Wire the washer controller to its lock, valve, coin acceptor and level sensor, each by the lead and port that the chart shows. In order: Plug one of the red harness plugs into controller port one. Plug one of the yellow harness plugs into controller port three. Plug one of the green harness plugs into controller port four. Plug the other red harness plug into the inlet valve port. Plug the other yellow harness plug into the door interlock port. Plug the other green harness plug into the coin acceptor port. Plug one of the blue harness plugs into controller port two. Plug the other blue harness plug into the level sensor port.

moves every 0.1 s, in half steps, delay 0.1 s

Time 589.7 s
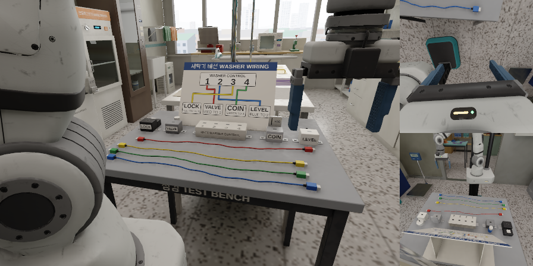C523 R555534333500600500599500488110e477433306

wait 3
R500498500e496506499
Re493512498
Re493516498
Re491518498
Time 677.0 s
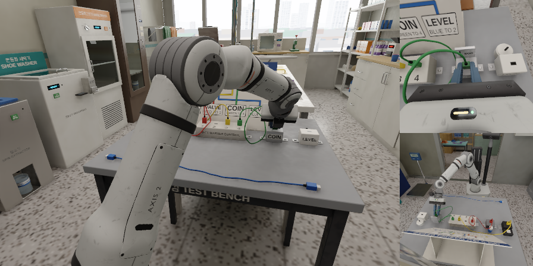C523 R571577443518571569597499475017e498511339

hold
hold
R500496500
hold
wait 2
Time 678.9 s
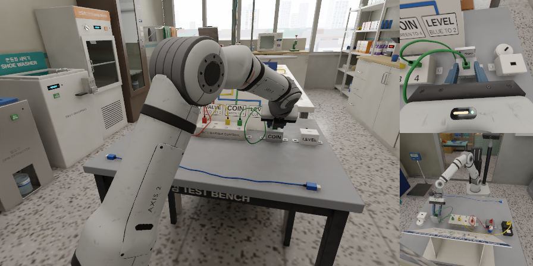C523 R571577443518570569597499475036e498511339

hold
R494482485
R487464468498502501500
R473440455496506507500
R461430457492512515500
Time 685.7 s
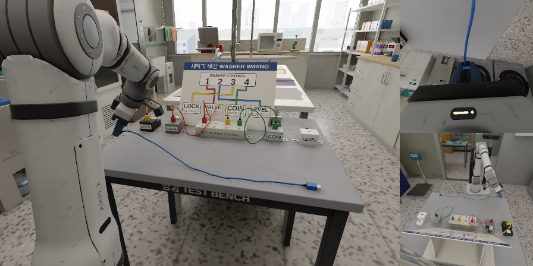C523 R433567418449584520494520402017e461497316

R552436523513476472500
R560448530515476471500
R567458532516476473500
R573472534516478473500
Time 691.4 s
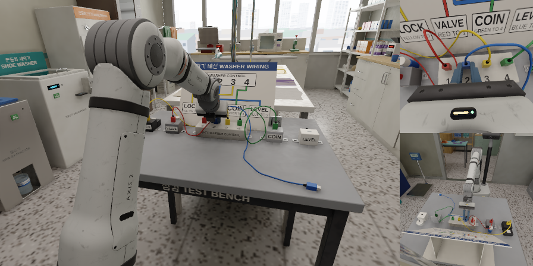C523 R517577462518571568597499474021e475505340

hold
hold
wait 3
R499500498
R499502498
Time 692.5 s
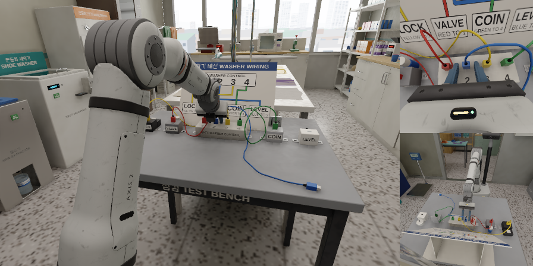C523 R517578462518571568597500474036e475505340

R492466469499498498500
R492448456495494495500
R497442451486490493500
R504436451479486491500
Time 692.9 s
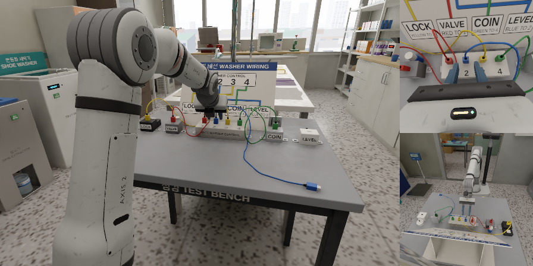C523 R516570455518572567597497477036e473502334

R509436456475482490500
R516440458470480489500
R523444456470480487500
R532454450472480487500
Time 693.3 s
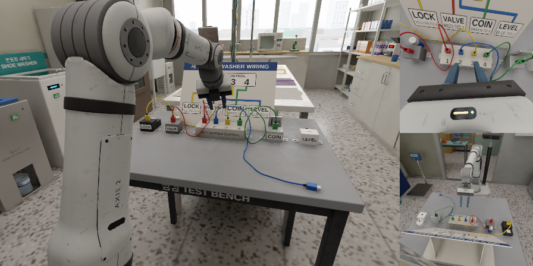C523 R519555444517583552599484494036e472500328

R539466444472480487500
R543478437470480487500
R542486433470480487500
R544494432472480487500
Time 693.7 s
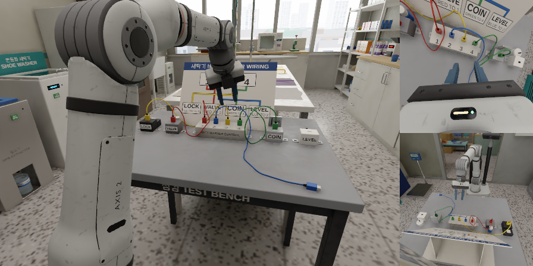C523 R527550432518590539597476511036e474500327

R546498432472480487500
R546502432470480487500
R546502432470480487500
R546502432471480485500
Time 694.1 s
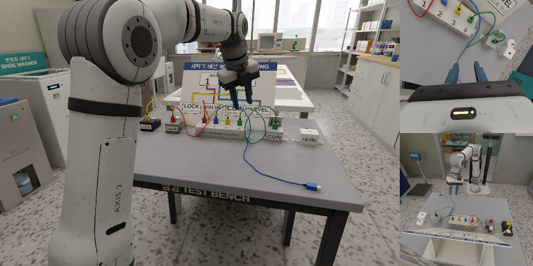C523 R537550418523595522591471530036e475500326

R546500432471480485500
R546500432470480487500
R548500431470480487500
R548500431472480487500
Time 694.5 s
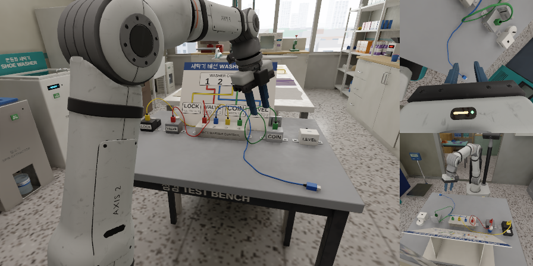C523 R547550404530595506582471550036e476499324

R546498432472480487500
R546498432472480487500
R546498432472480487500
R546500434471480485500
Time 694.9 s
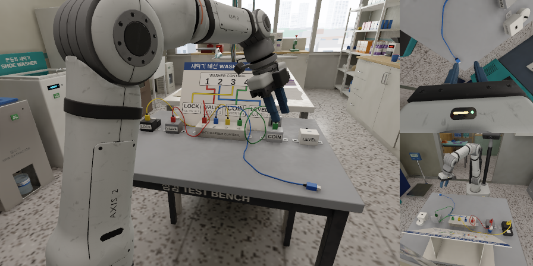C523 R557549389540591492570475567036e477499321

R546506434469480486500
R545516438472480487500
R542528441472480487500
R535544451472480487500
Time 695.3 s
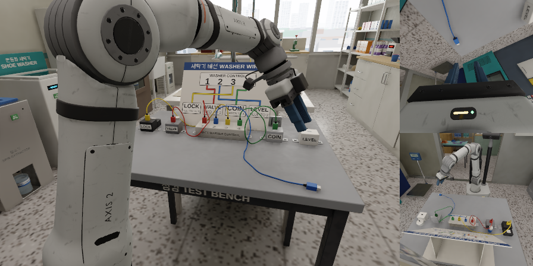C523 R568552376551584481557484581036e476498318

R526558464472480487500
R517568479472482487500
R510570489474484488500
R503564497485490492500
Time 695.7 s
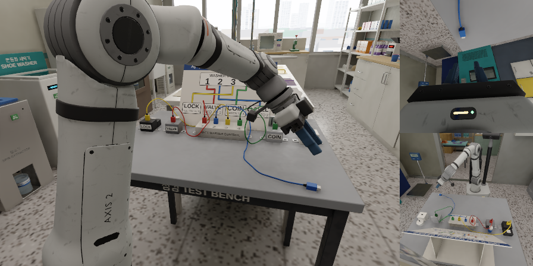C523 R573564369562573472544498590036e476498318

R499552498495496497500
R498530499
hold
R500500500
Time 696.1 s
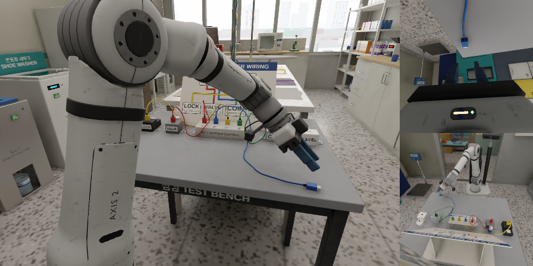C523 R573574369565571471541501591036e478499320

hold
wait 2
R500518500500498500500
R500538500
R502554499500498500500
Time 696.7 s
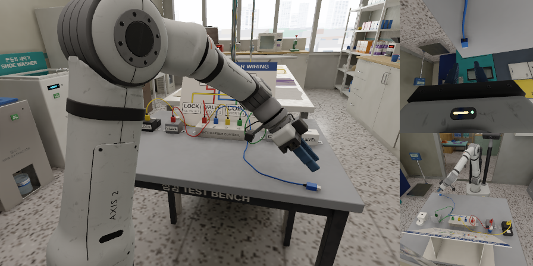C523 R573575369565571471540500592036e478499321

R500558500
R500550500500498500500
R500538500
R500524500
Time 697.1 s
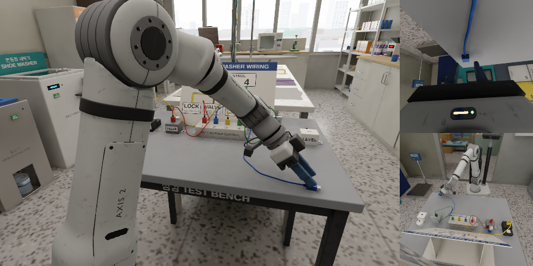C523 R573586369565571472539501592036e481500324

R500516500
hold
R500502500
R500502500500500500500
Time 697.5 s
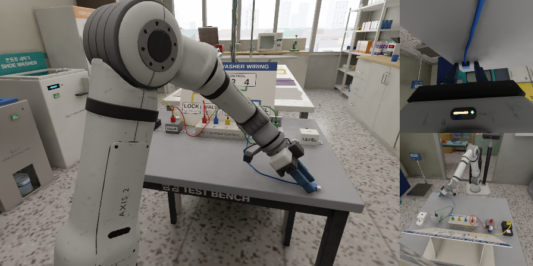C523 R573590369565570472539500592036e482501325

R500502500500500500464
hold
hold
hold
hold
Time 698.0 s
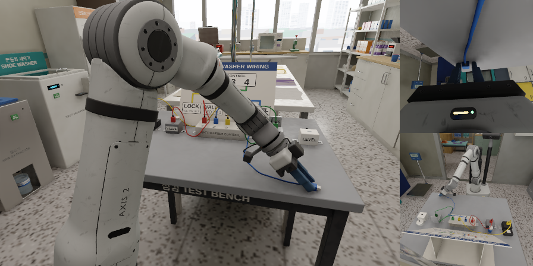C523 R573590369565570472539500592021e482501325

hold
hold
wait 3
R500486500502502501500
R500466500507504502500
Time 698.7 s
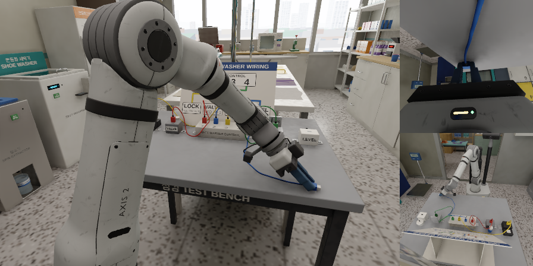C523 R573590369565571472539500592017e482501325

R501446504516510506500
R500440508524518512500
R501436512526520514500
R502436514528520513500
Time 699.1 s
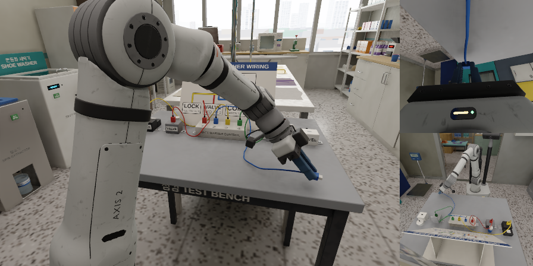C523 R573580370560576476546493589017e480500321

R502436516528520513500
R505436517528520513500
R506438521528520513500
R509440525528522513500
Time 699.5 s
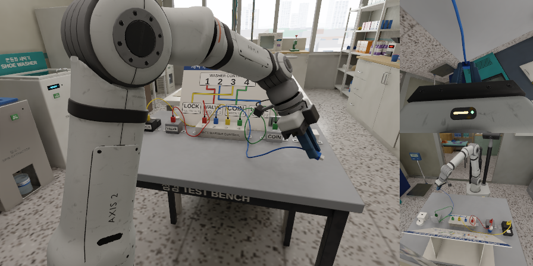C523 R574567373548586484560481578017e480499319

R513446534528520513500
R517450541528520513500
R521458548528520513500
R525470555528520513500
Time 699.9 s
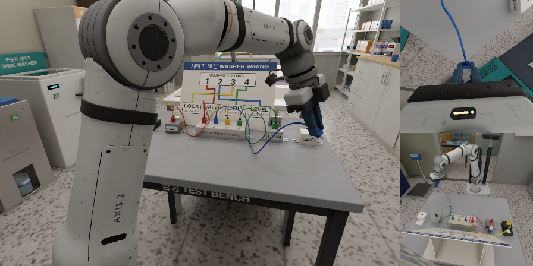C523 R576555380537593496573473563017e484500321

R529480561528520513500
R529488563528520513500
R530494564530520513500
R530498566530520513500
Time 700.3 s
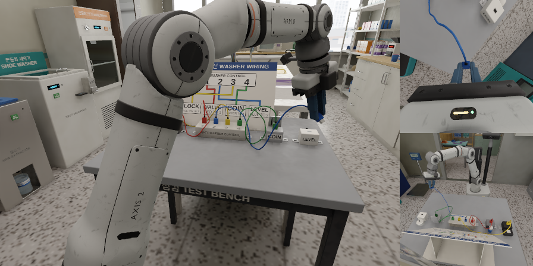C523 R581550392528595511584470545017e493505327

R530498566530520513500
R530500566528520513500
R530498564528522511500
R532498564528522511500
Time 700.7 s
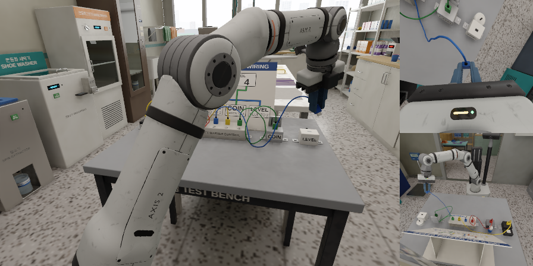C523 R587549407521594527593472525017e503511334

R532500564530520513500
R532504566530520513500
R530510564530520513500
R529520561530520513500
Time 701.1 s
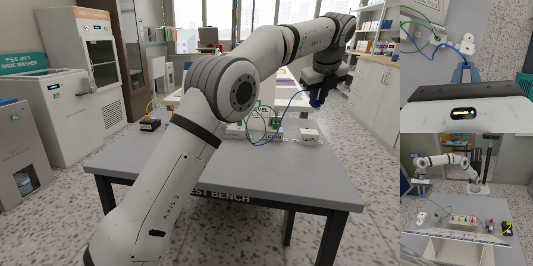C523 R594550421518588543597478505017e512519340

R526534551530520513500
R520544542528520513500
R512552530528520513500
R509558518528520511500
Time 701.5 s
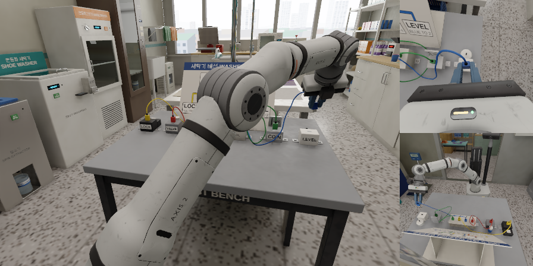C523 R599556432517579558599489487017e516523342

R506552507520516507500
R502540501512508505500
R500524500505504503500
hold
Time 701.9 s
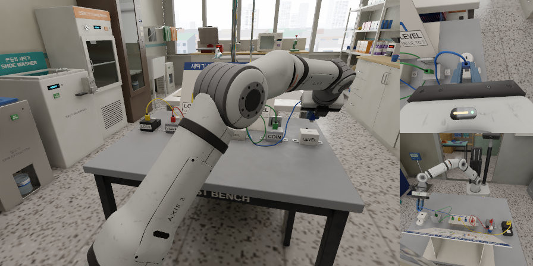C523 R600567435518571568597499475017e514521340

hold
hold
R500512500
R500524500500498500500
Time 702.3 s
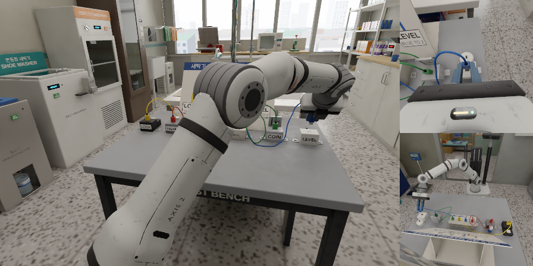C523 R600568435519571568597499474017e514521340

R500528500
R500522500
R500516500
R500514500
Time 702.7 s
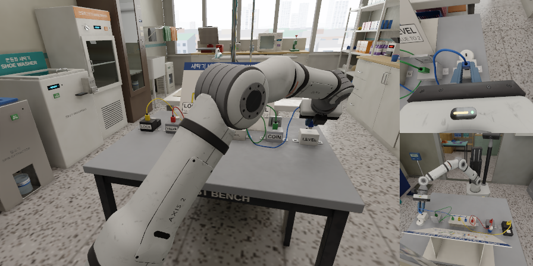C523 R600574435518571568597499475017e515522340

R500510500
R500510500
R500512500
R500516500
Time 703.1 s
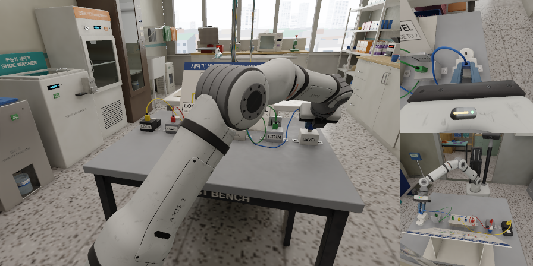C523 R600575435518570569597499475017e515522341

R500518500
R500522500
R500522500
R500524500
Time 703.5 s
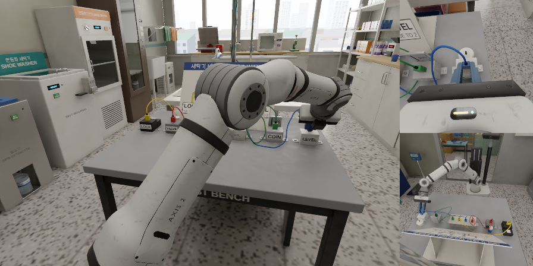C523 R600576435519569570597499475017e515522340

hold
hold
R500506500
R500500500
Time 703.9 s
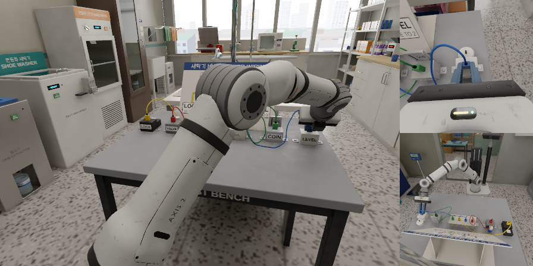C523 R600578435519569570597499475017e515522340

R500498500
hold
hold
hold
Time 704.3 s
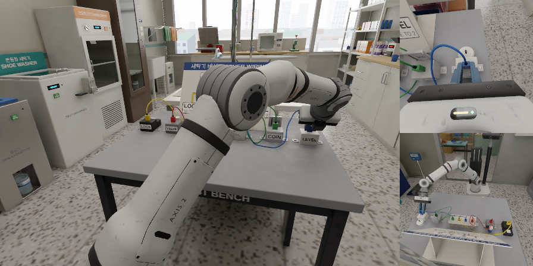C523 R600578435518571568597499475017e515522341

hold
R500496500
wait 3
R500498500500500500519
hold
hold
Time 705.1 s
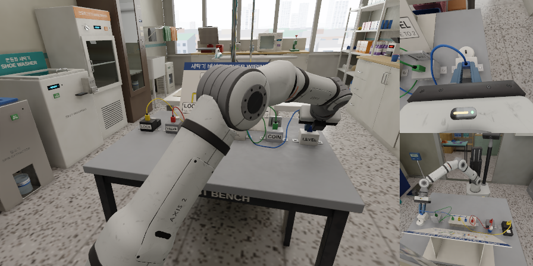C523 R600578435518571568597499475017e515522341

hold
hold
hold
hold
hold
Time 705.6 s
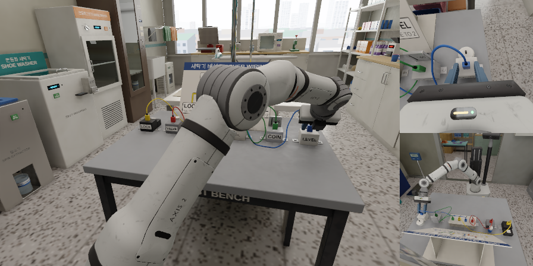C523 R600577435518571568597499475036e515522341

hold
hold
R500502500
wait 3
R496486486
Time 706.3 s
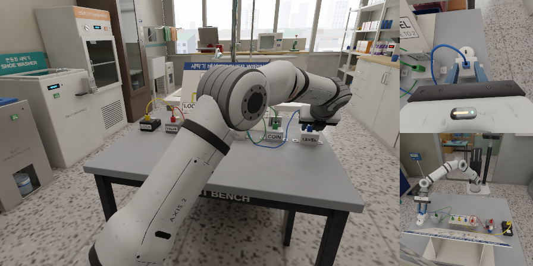C523 R600578435518571568597499475036e515522341

R492470471
R487446458
R486430456
R489416458
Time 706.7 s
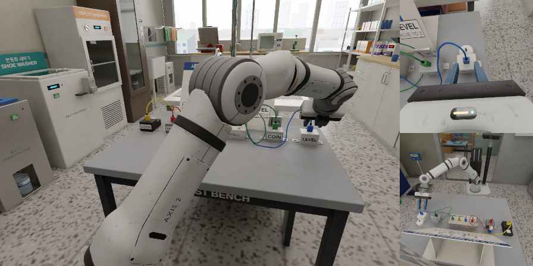C523 R598570429518571568597499475036e513518337

R490410461
R487412460
R485416450
R483426438
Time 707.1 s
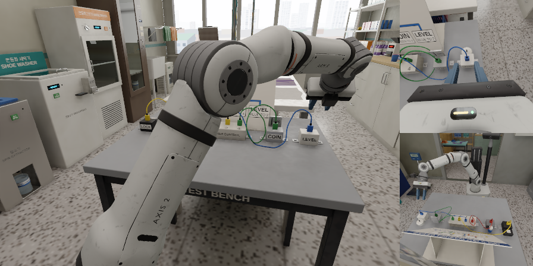C523 R596551420518571568597499475036e507512331

R480438433
R481454439
R485468450
R493484473500500500500
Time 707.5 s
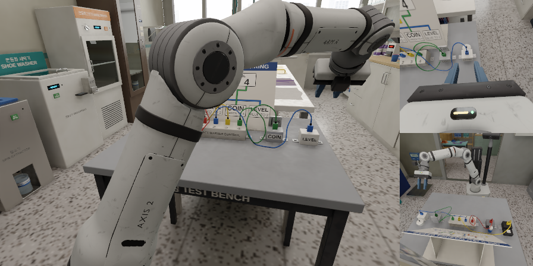C523 R592539407518571568597499475036e501507323

R497494490
hold
hold
hold
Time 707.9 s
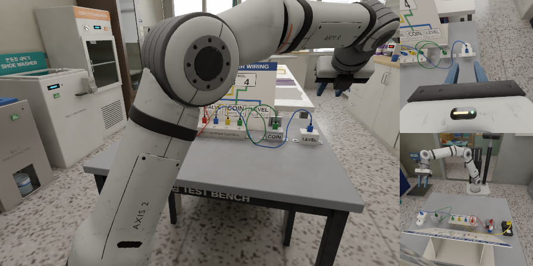C523 R592538404518571568597499475036e499505321

hold
hold
hold
hold
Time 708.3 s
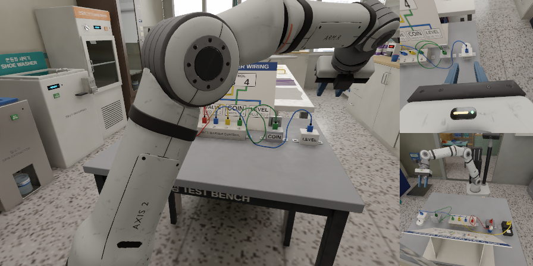C523 R592538404518571568597499475036e499505321

hold
hold
hold
hold
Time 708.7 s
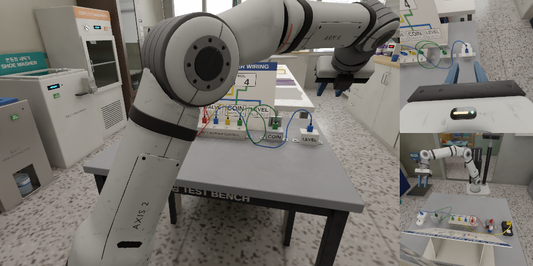C523 R592538404518571568597499475036e499505321

done
